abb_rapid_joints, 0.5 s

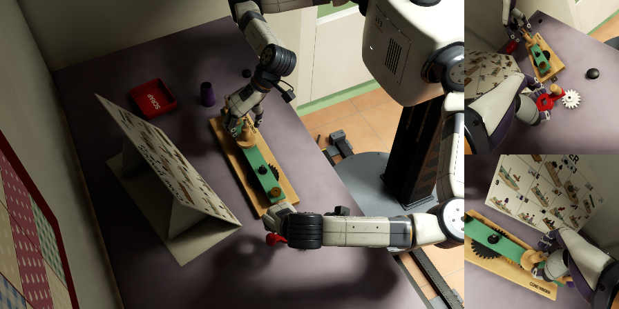R joints 77 28 -78 115 45 -95 80, 524 -38 113, 0 0 -100, 100 0 0, 50, tips 15 14 124, 24 79 125, 6 79 126, -10 40 66, -22 39 59. L joints 63 52 -54 79 106 -86 -68, 560 288 85, 0 0 -100, 0 100 0, 37, tips 15 -21 124, 24 -73 125, 6 -72 125, -10 -43 56, -22 -42 51. Torso joints 618. Base. Camera 866 853 1252, -19 -57 -80, -92 39 -6
T_ROB_R: MoveAbsJ [77.3,27.6,-77.8,114.7,45.3,-95.5,80.2], vmax, fine, tool0;
T_ROB_R: g_MoveTo 49.7;
T_ROB_R: Set_thumb [14.6,14.3,124.4];
T_ROB_R: Set_index [24.0,79.1,125.1];
T_ROB_R: Set_middle [6.5,79.0,125.6];
T_ROB_R: Set_ring [-9.8,39.8,66.0];
T_ROB_R: Set_little [-21.5,38.9,59.4];
T_ROB_L: MoveAbsJ [63.2,52.3,-54.3,79.3,106.1,-86.3,-68.0], vmax, fine, tool0;
T_ROB_L: g_MoveTo 36.6;
T_ROB_L: Set_thumb [14.8,-21.0,124.2];
T_ROB_L: Set_index [24.0,-72.7,125.0];
T_ROB_L: Set_middle [6.2,-72.5,125.2];
T_ROB_L: Set_ring [-10.0,-43.0,55.8];
T_ROB_L: Set_little [-21.7,-41.8,50.6];
Set_torso [617.6];
Set_base [0.0,0.0,0.0];

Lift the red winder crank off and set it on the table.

T_ROB_R: MoveAbsJ [76.8,27.7,-78.1,114.7,44.8,-95.1,80.4], vmax, fine, tool0;
T_ROB_R: Set_thumb [14.7,13.7,124.4];
T_ROB_R: Set_index [24.1,79.0,125.1];
T_ROB_R: Set_middle [6.4,79.0,125.6];
T_ROB_R: Set_ring [-9.8,39.8,66.1];
T_ROB_R: Set_little [-21.3,38.8,59.3];
T_ROB_L: MoveAbsJ [60.1,52.3,-55.2,64.8,106.3,-87.2,-83.9], vmax, fine, tool0;
T_ROB_L: g_MoveTo 21.6;
T_ROB_L: Set_thumb [16.4,-45.9,117.2];
T_ROB_L: Set_index [22.5,-60.2,122.0];
T_ROB_L: Set_middle [5.9,-58.8,121.0];
T_ROB_L: Set_ring [-10.1,-43.2,55.6];
T_ROB_L: Set_little [-21.0,-41.0,51.3];
Set_base [0.0,0.1,0.0];
